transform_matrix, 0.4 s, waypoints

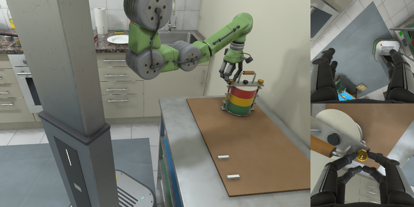R 491 -397 188, 0 0 -100, -91 40 0, 24, tips 19 -20 147, 18 20 147, -18 7 143, -18 -8 143. L 325 477 195, 0 0 -100, 0 -100 0, 126, tips 18 74 147, 18 -74 147, -18 -74 147, -18 74 147. Base. Camera -460 -579 629, 70 44 -56, 55 -83 3
right matrix: -0.404 -0.915 0.002 0.491 -0.915 0.404 0.003 -0.397 -0.003 -0.001 -1.000 0.188; gripper: 0.024; thumb: 0.019 -0.020 0.147; index: 0.018 0.020 0.147; middle: -0.018 0.007 0.143; ring: -0.018 -0.008 0.143
left matrix: 1.000 -0.001 -0.002 0.325 -0.001 -1.000 0.001 0.477 -0.002 -0.001 -1.000 0.195; gripper: 0.126; thumb: 0.018 0.074 0.147; index: 0.018 -0.074 0.147; middle: -0.018 -0.074 0.147; ring: -0.018 0.074 0.147
base: 0.000 0.000 0.000

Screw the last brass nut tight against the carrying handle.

right matrix: 0.464 -0.886 0.004 0.475 -0.886 -0.464 -0.001 -0.397 0.003 -0.003 -1.000 0.189; gripper: 0.035; thumb: 0.019 -0.025 0.147; index: 0.018 0.026 0.147; middle: -0.018 0.020 0.146; ring: -0.018 -0.020 0.146
left matrix: 1.000 -0.001 -0.001 0.325 -0.001 -1.000 0.001 0.477 -0.001 -0.001 -1.000 0.195
